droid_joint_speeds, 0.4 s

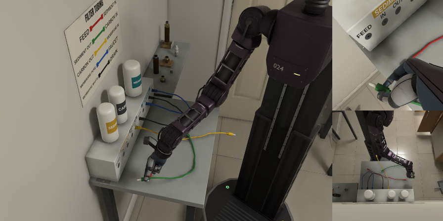R joints 14 12 -5 76 -1 -67 149, 533 -260 917, 77 19 -61, -39 -61 -69, 3, tips 14 28 104, 13 50 105, 6 38 53, -9 37 47, -18 35 43. Torso joints 899. Base. Camera 984 239 1851, -56 -49 -67, -66 75 0

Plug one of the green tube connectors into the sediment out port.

[-0.28, -0.01, 0.35, 0.32, -0.34, -0.39, 0.45, 1.00, 0.003, 0.024, -0.013, 0.006, -0.024, -0.014, 0.000, 0.000, 0.000, 0.000, 0.000, 0.000, 0.000, 0.000, 0.000, 0.000, 0.000, 0.000, 0.000]
